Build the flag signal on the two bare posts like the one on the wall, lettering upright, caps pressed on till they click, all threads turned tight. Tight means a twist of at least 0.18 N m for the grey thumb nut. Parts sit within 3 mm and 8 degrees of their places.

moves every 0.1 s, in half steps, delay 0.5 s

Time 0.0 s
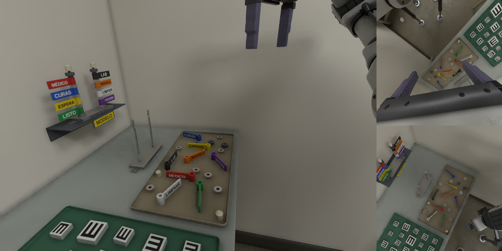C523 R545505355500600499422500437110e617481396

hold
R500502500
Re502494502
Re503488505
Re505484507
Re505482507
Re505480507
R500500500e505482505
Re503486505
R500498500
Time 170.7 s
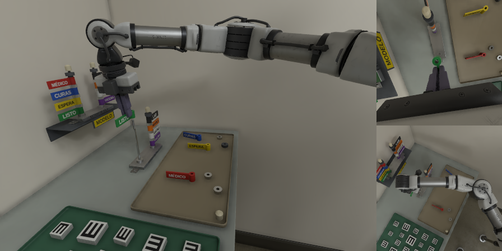C523 R452550388504599515597500474004e538500390

R500510500
R500512500
R500512500
R500510500
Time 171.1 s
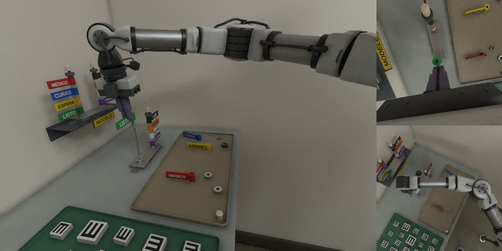C523 R452552388504599515597500474004e538501390

R500510500
R500512500
R500512500
R500512500
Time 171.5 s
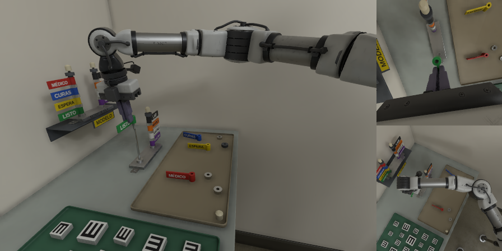C523 R452555388504599515597500474004e538502390

R500512500
R500510500
R500508500
R498506500
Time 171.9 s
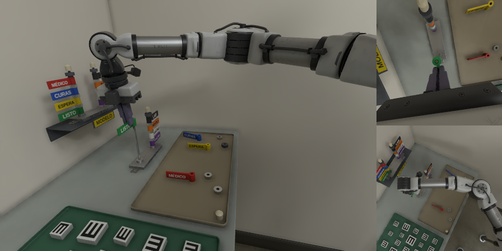C523 R452557388504599515597500474004e538503390

hold
R502504498
hold
R497500504
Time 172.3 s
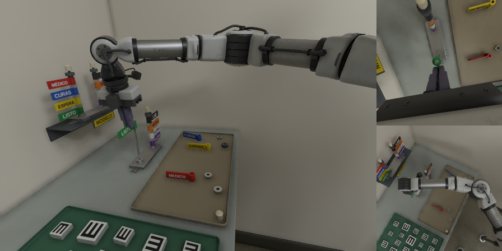C523 R452559388504599514597500474004e538504391

R495500503
R500504502
R502504500
hold
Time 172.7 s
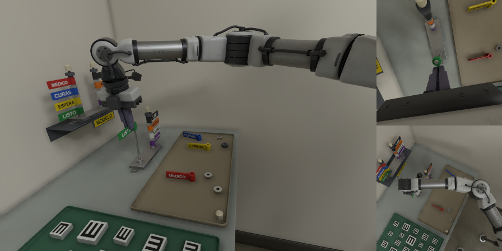C523 R452560387503599515597500474004e538505391

hold
R500518498
R498536498
R498552498
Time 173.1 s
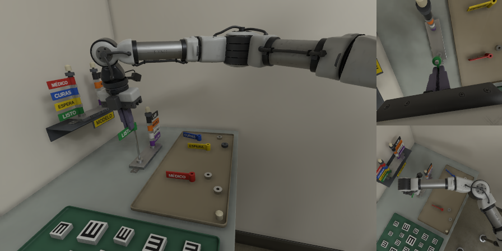C523 R452561388504599514597500474004e538505390

R500564498
R500568498
R498568500
R500566500
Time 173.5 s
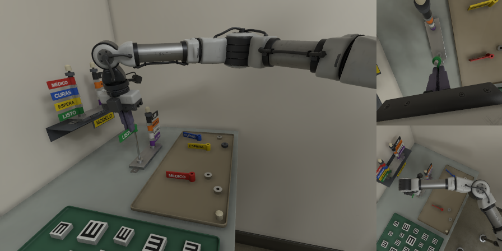C523 R452563387504599514597500474004e539506391

R500562498
R500548498
R498530498
R500518500
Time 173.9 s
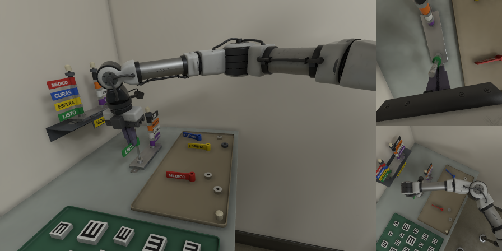C523 R452577387504599515597500474004e538512391

R500510500500500500511
R500504500
hold
hold
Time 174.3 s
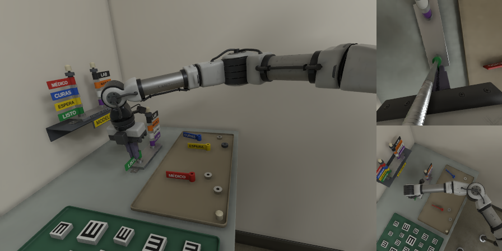C523 R452588387504599515597500474004e538518390

R500500500
hold
hold
hold
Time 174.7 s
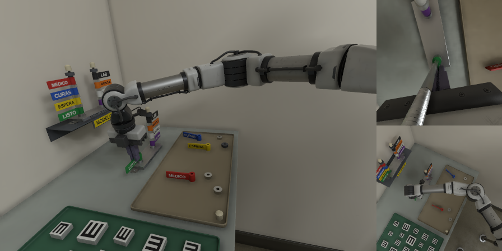C523 R452590387504599515597500474009e537519390

R496490489
R495478474
R499462455502498500500e495488497
R512452443504494499523
R549460451509486498500
R588478467513478497500
R612492480515474497500
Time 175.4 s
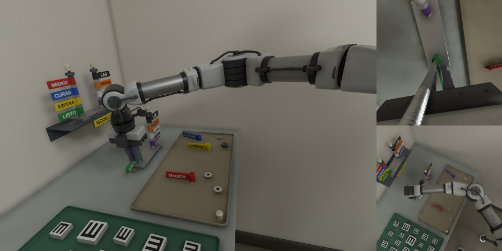C523 R452590386504599515597500474015e537519390

R621498488517474497500
R622502491516472499500
R622502493516472499500
R624502493516472499500
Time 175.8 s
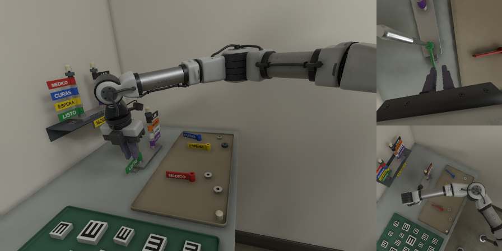C523 R456581376503598519598501479017e539515392

R622504493516474499500
R608512492514476501500
R589522494512480500500
R554530497508488500500
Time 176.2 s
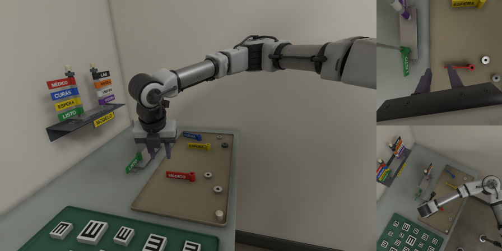C523 R481580372499595531600502499038e556509402

R521532498
R504526499
R500516500
hold
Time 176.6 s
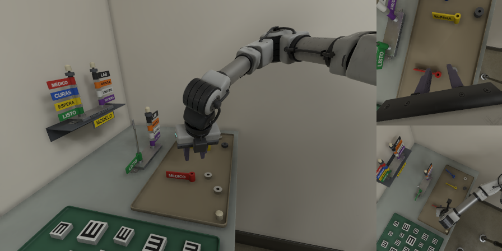C523 R506581371490591541598502519038e573504408

R500502500
hold
hold
R500514500
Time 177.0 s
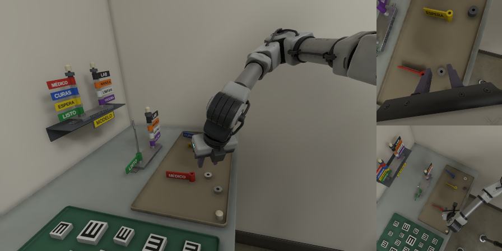C523 R513587370488589544597501524038e576506409

R500528498
R500534498500498500500
R500532500
R502524500
R500514500
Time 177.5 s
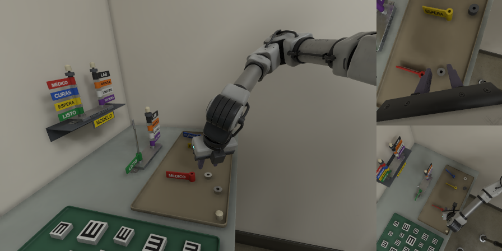C523 R513588370488589544597501524038e576506409

R500506500
R500502500
hold
hold
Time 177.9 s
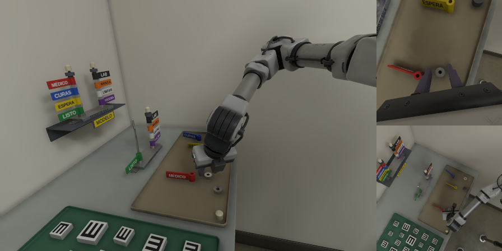C523 R513595370488589544597501525038e574510409

R500500500500500500462
hold
hold
hold
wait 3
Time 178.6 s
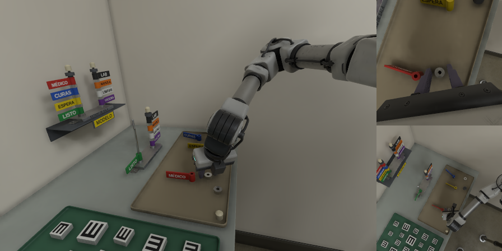C523 R514596370488589544597501525038e574511409

hold
R500482500
R496460501
R484434507
R469414514500498498500
R444410525500494498500
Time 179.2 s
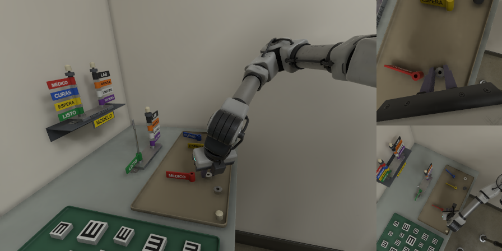C523 R514596370488589544597501525022e574511409

R421418535500494500500
R406424540500492500500
R401424543500490500500
R401424543500492502500
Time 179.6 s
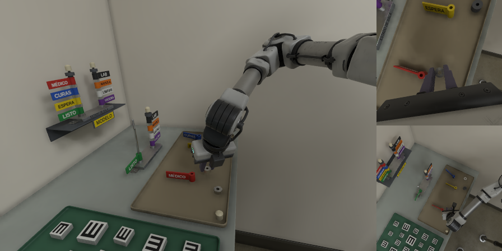C523 R512588370487589544597501525022e575507408

R401426543500492502500
R399428544502490500500
R399432542502490500500
R398452538502492502500
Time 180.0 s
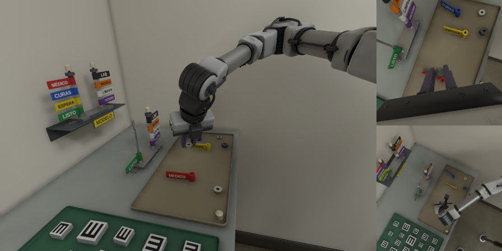C523 R496570377486589543595500530022e572497406

R401478535502492502500
R428506524
R460522514
R485524505
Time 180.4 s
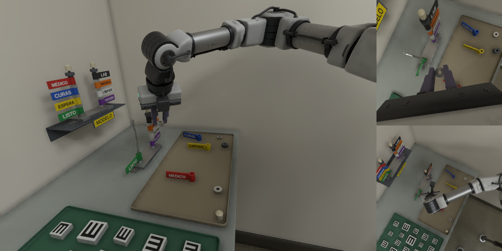C523 R475554387483589542593500536022e563492402

R496518501
R500510500500498500500
hold
hold
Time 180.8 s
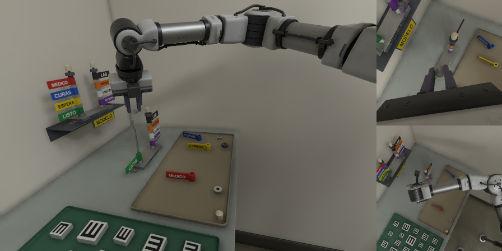C523 R455548394481589541591501541022e551492397

hold
hold
hold
R502502500
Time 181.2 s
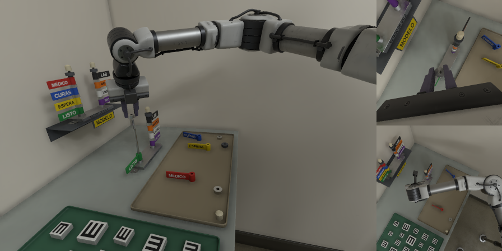C523 R453552394480589541591501542022e550495396

R502504500
R502508500
R500510500
R500510500
R500510500
R500512500
R500512500
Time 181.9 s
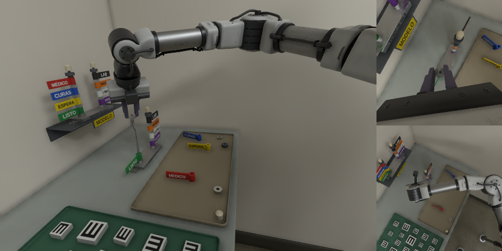C523 R453552395480589541591501542022e550495397

R500512500
R500512500
R500510500
R500510500
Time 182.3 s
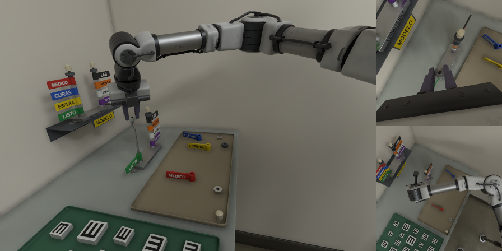C523 R453554394480589541591501542022e550496397

R500510500
R500510500
R500510500
R500512500
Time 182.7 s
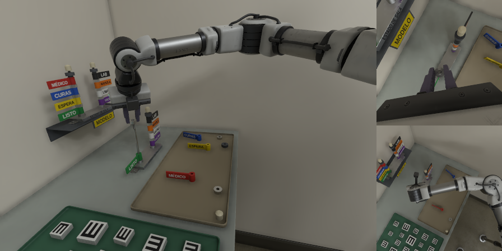C523 R453557394480589541591501542022e550497397

R500512500
R500510500
R498506500
hold
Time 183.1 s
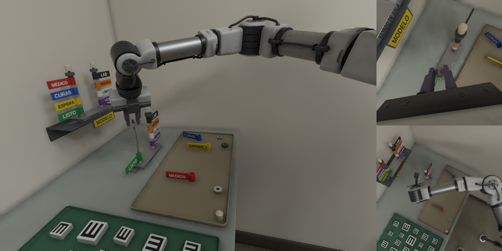C523 R453559394480589541591501542022e549498397

R504502499
R504502501
R499502506
R497502505
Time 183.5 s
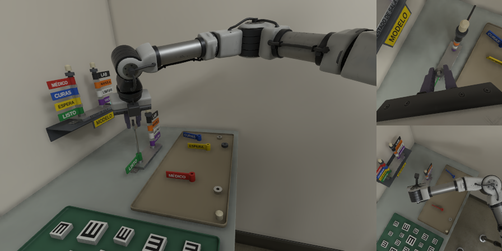C523 R453561394480589541591501542022e549499397

R500504502
R500502502
hold
hold
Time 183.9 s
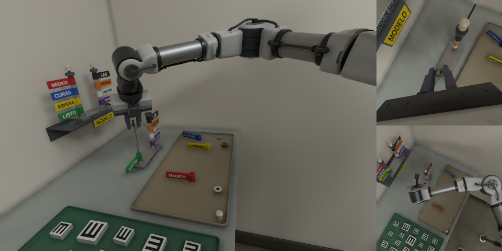C523 R453562394480589541591501542022e550499397

hold
hold
hold
R500518500
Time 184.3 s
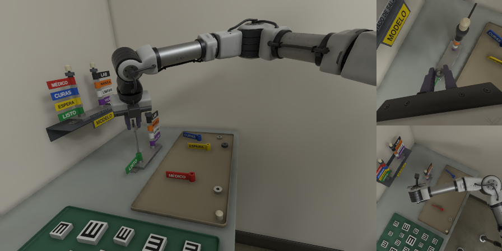C523 R453562394480589541591501542021e549500397

R500536498
R498556498
R498566498
R500570498
R500566498
R500550500
R500534500
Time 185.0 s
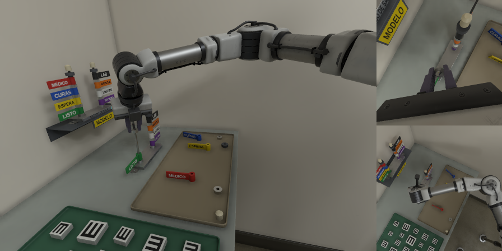C523 R453567394480589541591501542021e548503397

R498518500
R500512498500500500511
hold
hold
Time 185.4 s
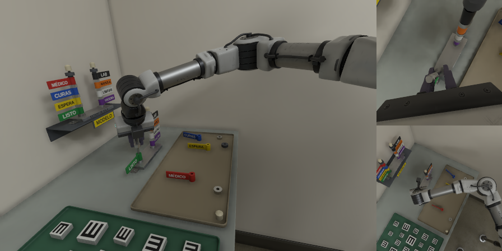C523 R453580394480589541591501542021e547509397

hold
hold
hold
R504490491
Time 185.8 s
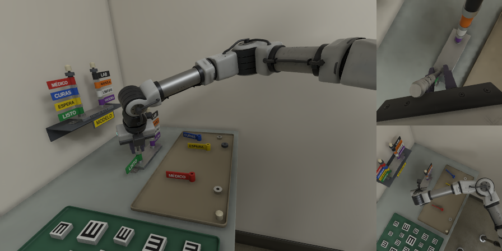C523 R453586394480589541591501542021e547512397

R513476476
R530460463500496500500
R549452461500490500500
R576464487498476500500
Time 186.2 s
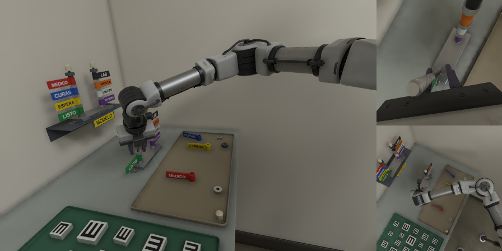C523 R453586394480589541591501542032e547512397

R598482518496462499500
R610496543496456497500
R614502552498454498500
R613506554498454498500
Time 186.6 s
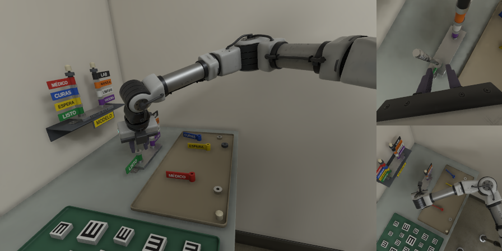C523 R458580388479589541590501544032e549509398

R613506554496454497500
R611506554496454497500
R609506553498454498500
R600514549499458496500
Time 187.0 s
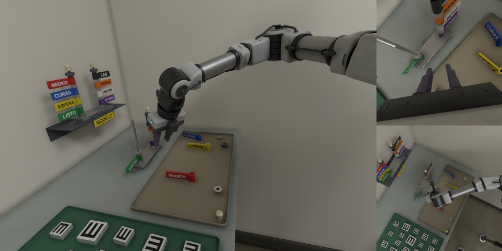C523 R479576393469589532575502566032e572503407

R584522540499464496500
R552530525500476498500
R522534511e517512495
R504526503
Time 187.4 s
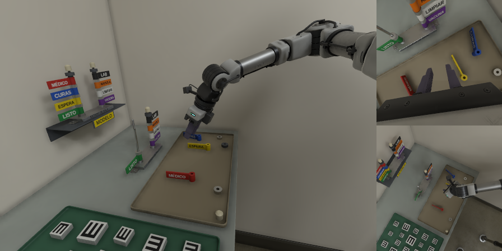C523 R503577404461590519548502588032e607501409

R500516500
R500508500
hold
hold
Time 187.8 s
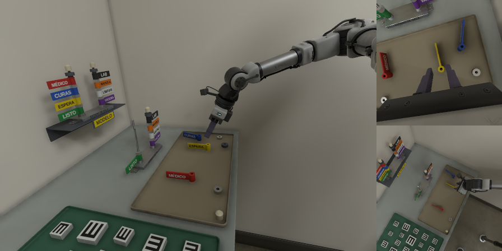C523 R517582411458590510527502596032e627502404

hold
R500514498
R500528498
R498534498
